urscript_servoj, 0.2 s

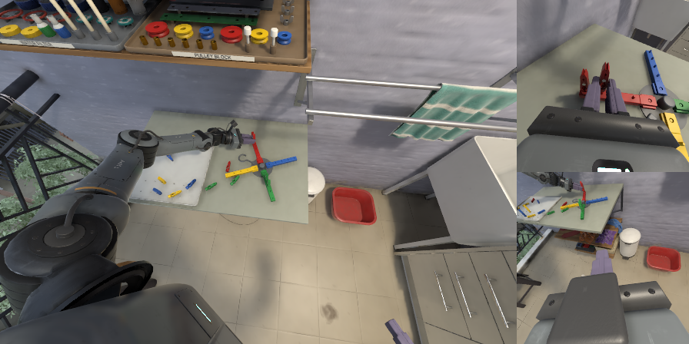R joints -15 113 -56 127 35 27 57, 309 -327 229, 49 76 -43, 84 -55 0, 0. L joints 48 54 -93 53 15 30 -106, 635 433 58, 75 -50 -44, -56 -83 -3, 15. Torso joints 514. Base. Camera 209 40 807, 35 29 -89, 63 -77 0
servoj([-0.2678, 1.9766, -0.9807, 2.2230, 0.6123, 0.4790, 1.0024]) # right
rq_move(255) # right
servoj([0.8438, 0.9345, -1.6245, 0.9200, 0.2571, 0.5260, -1.8478]) # left
rq_move(213) # left
set_torso([0.514])
set_base([0.000, 0.000, 0.0000])

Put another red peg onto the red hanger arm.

servoj([0.8296, 0.9101, -1.6184, 0.8818, 0.2682, 0.5416, -1.8465]) # left
rq_move(254) # left
